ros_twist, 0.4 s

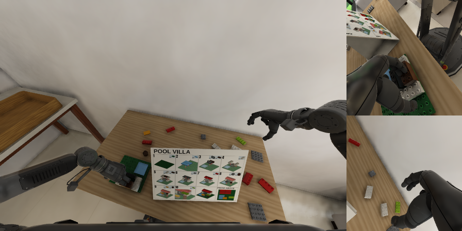R 368 -373 313, 1 0 -100, 97 26 1, 69, tips 15 5 125, 24 89 126, 6 89 125, -10 40 66, -22 39 59. L 233 283 64, 4 12 -99, 27 95 13, 66, tips 15 -5 124, 24 -86 125, 7 -86 124, -10 -40 66, -22 -39 59. Base. Head 0 47. Camera 68 -2 726, 68 0 -73, 0 -100 0

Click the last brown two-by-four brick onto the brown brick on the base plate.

right_twist: {linear: {x: -0.001, y: -0.001, z: 0.000}, angular: {x: 0.00, y: 0.00, z: 0.00}}
right_gripper: {position: 0.069}
right_thumb: {thumb_x: 0.000, thumb_y: 0.000, thumb_z: 0.000}
right_index: {index_x: 0.000, index_y: 0.000, index_z: 0.000}
right_middle: {middle_x: 0.000, middle_y: 0.000, middle_z: 0.000}
right_ring: {ring_x: 0.000, ring_y: 0.000, ring_z: 0.000}
right_little: {little_x: 0.000, little_y: 0.000, little_z: 0.000}
left_twist: {linear: {x: 0.001, y: 0.001, z: -0.017}, angular: {x: 0.01, y: -0.01, z: -0.01}}
left_gripper: {position: 0.070}
left_thumb: {thumb_x: 0.000, thumb_y: 0.000, thumb_z: 0.000}
left_index: {index_x: 0.001, index_y: -0.007, index_z: 0.001}
left_middle: {middle_x: -0.002, middle_y: -0.006, middle_z: 0.005}
left_ring: {ring_x: 0.000, ring_y: 0.000, ring_z: 0.000}
left_little: {little_x: 0.000, little_y: 0.000, little_z: 0.000}
cmd_vel: {linear: {x: 0.000, y: 0.000}, angular: {z: 0.000}}
head: {pan: 0.00, tilt: 0.00}
